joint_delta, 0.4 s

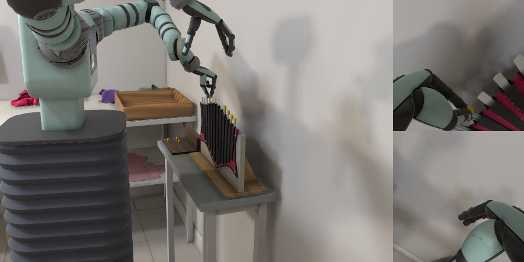R joints 133 113 -109 133 -114 85 -158, 359 -335 483, 0 0 -100, 100 0 0, 81, tips 13 -10 103, 18 89 104, 3 90 105. L joints 90 66 -101 125 63 -80 132, 462 194 269, 9 -3 -100, -98 -20 -9, 0, tips 13 -32 104, 14 -43 106, 6 -38 53. Torso joints 365. Base. Camera 201 -1249 581, 14 95 -29, 99 -15 0

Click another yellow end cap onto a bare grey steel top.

Rt500500500 L521515509508531497483500t503487496i502511496m500500499 B500500500
